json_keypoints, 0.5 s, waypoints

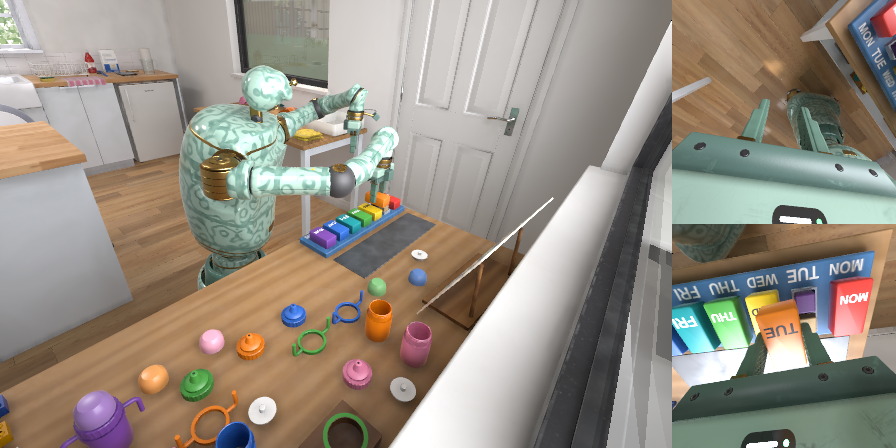R 545 74 893, -1 0 -100, 50 86 -1, 44. L 428 338 982, 0 0 -100, -3 -100 0, 39. Base. Camera 519 -1007 1411, -10 85 -51, 99 13 4
{"right": {"points": [546.5, 74.2, 1012.8, 528.7, 46.0, 893.2, 560.9, 101.4, 892.4]}, "left": {"points": [428.4, 338.5, 1102.1, 427.2, 308.9, 982.1, 429.2, 367.9, 982.0]}, "base": [0.0, 0.0, 0.000]}

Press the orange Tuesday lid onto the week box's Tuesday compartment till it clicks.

{"right": {"points": [558.3, 108.6, 1004.2, 543.4, 86.3, 884.2, 574.1, 130.8, 884.3]}, "left": {"points": [427.9, 337.9, 1102.5, 426.9, 309.0, 982.3, 428.9, 367.9, 982.6]}}
